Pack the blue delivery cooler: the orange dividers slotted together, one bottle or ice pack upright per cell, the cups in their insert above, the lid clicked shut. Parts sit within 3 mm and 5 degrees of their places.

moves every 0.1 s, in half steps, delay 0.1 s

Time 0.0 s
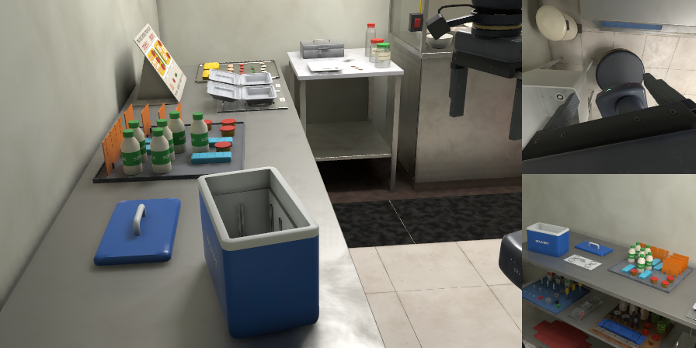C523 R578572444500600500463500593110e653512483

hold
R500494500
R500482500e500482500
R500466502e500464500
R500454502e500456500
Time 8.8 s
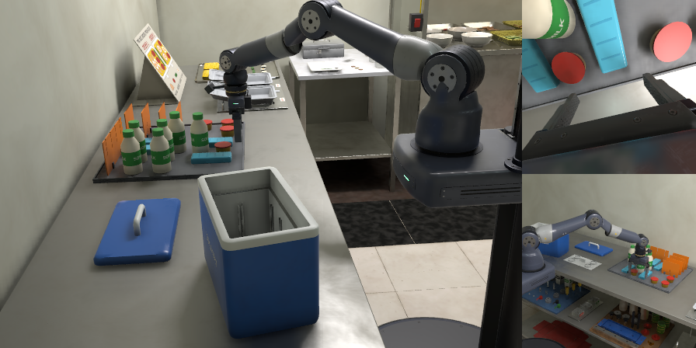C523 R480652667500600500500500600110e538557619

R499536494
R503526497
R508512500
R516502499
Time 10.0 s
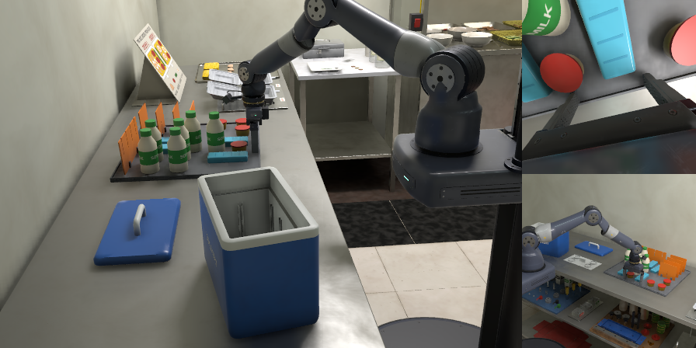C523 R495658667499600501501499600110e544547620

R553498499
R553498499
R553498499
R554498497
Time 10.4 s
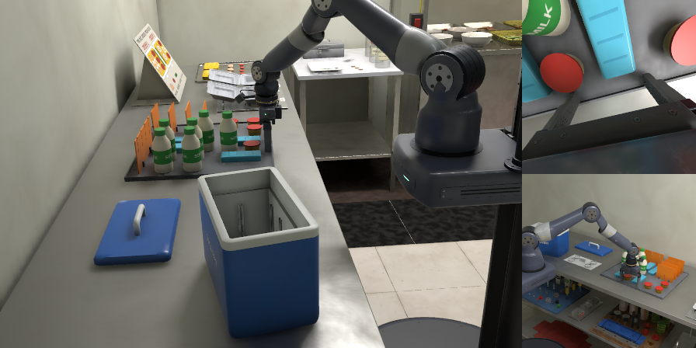C523 R505658667499600501500499600110e549542622

R554498497
R553498499
R553500499
R553500499
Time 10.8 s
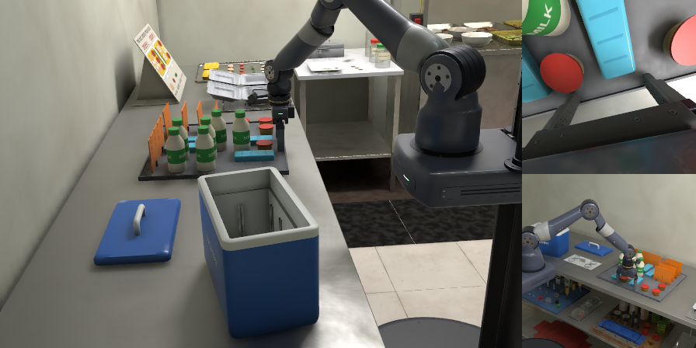C523 R514658667499600501500499600110e553538623

R556500498
R556500498
R556500498
R553500499
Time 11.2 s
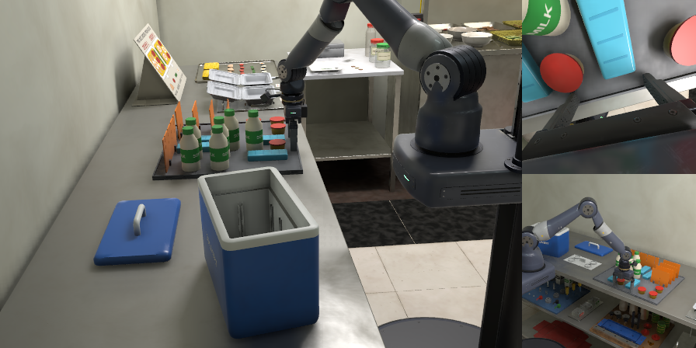C523 R524658667499600500501500600110e558534624

R553500499
R554500497
R556500498
R554500497
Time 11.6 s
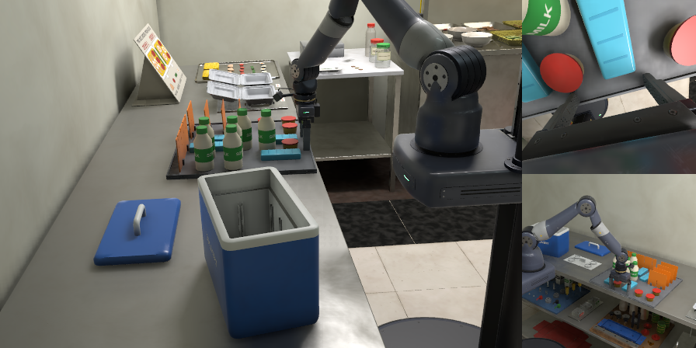C523 R534658667499600500501500600110e563531625

R554500497
R551500499
R547500498
R539500498
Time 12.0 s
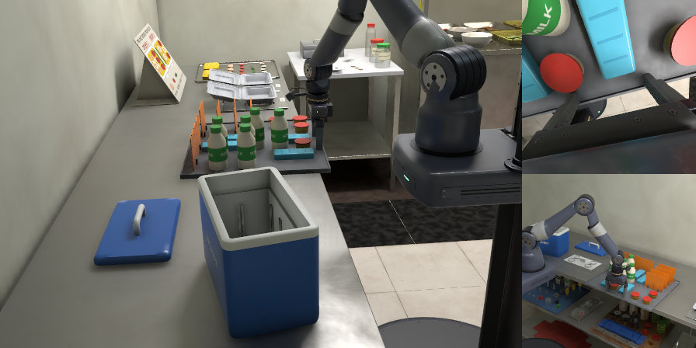C523 R543658667499600500501500600110e568529626

hold
R507500497
R500500498
hold
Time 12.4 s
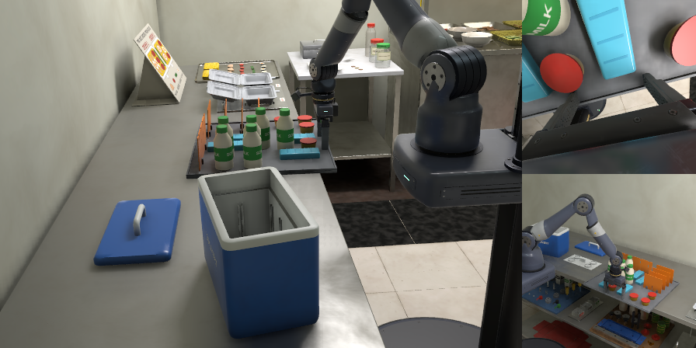C523 R545658667500600500500500600110e568528627

hold
hold
hold
hold
